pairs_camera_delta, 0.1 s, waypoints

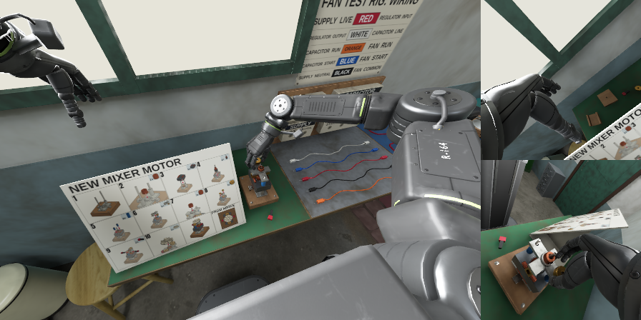R 63 11 570, 0 66 75, -80 45 -40, 35, tips 11 15 105, 20 62 105, 5 63 105, -9 34 55, -18 32 50. L -305 -104 321, 0 66 75, 31 71 -63, 81, tips 13 10 103, 18 -89 104, 3 -90 105, -11 -90 102, -24 -88 86. Base. Camera 1390, 0 -66 -75

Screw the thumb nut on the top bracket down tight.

R: position x=+20 y=-11 z=+10 rotation rx=+0.0 ry=+0.5 rz=+0.3 grip=-5 thumb thumb_x=+5 thumb_y=+5 thumb_z=+0 index index_x=+0 index_y=+0 index_z=+0 middle middle_x=+0 middle_y=-1 middle_z=+0 ring ring_x=+0 ring_y=+0 ring_z=-1 little little_x=+0 little_y=+0 little_z=+0 | L: position x=+2 y=+0 z=-3 rotation rx=+0.1 ry=+0.0 rz=+0.0 | base forward=+0 left=+0 turn_left=+0.0
